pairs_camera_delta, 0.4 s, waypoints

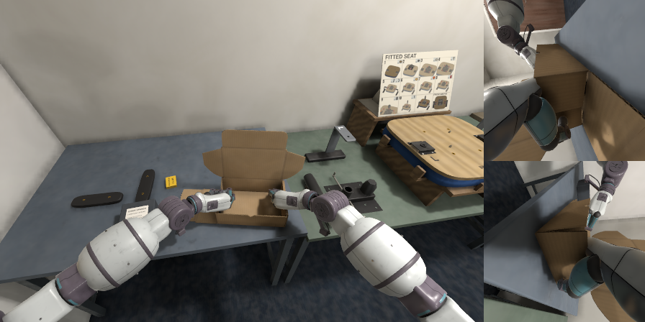R 170 145 872, 6 -5 100, -100 -4 6, 6, tips 24 47 152, 30 74 153, 5 73 153. L -78 124 864, 8 -29 95, -100 -6 6, 0, tips 24 -44 133, 28 -63 134, 9 -56 79. Base. Head 5 44. Camera 740, 0 -72 -69

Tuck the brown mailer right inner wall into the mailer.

R: position x=-6 y=+11 z=+7 rotation rx=+5.3 ry=-0.3 rz=-0.9 grip=-6 thumb thumb_x=-2 thumb_y=+5 thumb_z=-2 index index_x=+0 index_y=+2 index_z=+0 middle middle_x=+1 middle_y=-2 middle_z=+0 | L: position x=+2 y=+1 z=+3 rotation rx=+0.5 ry=+0.1 rz=+0.2 thumb thumb_x=+3 thumb_y=-15 thumb_z=-7 index index_x=+3 index_y=+15 index_z=-11 middle middle_x=+0 middle_y=+0 middle_z=+1 | base forward=+0 left=+0 turn_left=+0.0
